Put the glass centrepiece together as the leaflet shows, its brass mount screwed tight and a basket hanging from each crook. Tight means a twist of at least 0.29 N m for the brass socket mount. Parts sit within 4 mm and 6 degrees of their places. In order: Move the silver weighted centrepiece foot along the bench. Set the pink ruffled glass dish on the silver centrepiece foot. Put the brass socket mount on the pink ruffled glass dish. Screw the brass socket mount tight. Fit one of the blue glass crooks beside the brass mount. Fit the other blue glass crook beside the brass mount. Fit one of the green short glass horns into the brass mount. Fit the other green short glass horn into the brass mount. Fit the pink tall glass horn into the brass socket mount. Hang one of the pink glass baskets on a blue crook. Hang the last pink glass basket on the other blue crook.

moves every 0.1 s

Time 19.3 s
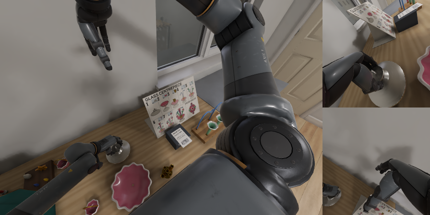C549 R457537334500600500444500583096t517487622i529606623m506607625r482607621e550521336 L434663315505600505454506411035t517479623i526426624m506430625r487458557e390593211 E466548

L501506498e502502502
L501499499e500500501
Le499499501
hold
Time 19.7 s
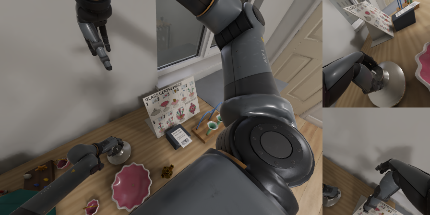C549 R457537334500600500444500583096t517487622i529606623m506607625r482607621e550521336 L434666315505600504453506412035t517479623i526426624m506430625r487458557e391594211 E466548

hold
L500496499
hold
L500495498
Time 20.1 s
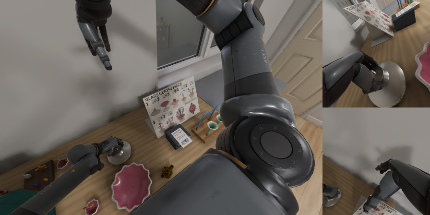C549 R457537334500600500444500583096t517487622i529606623m506607625r482607621e550521336 L434666314505600504453506412035t517479623i526426624m506430625r487458557e391594211 E466548

hold
hold
hold
L501497500
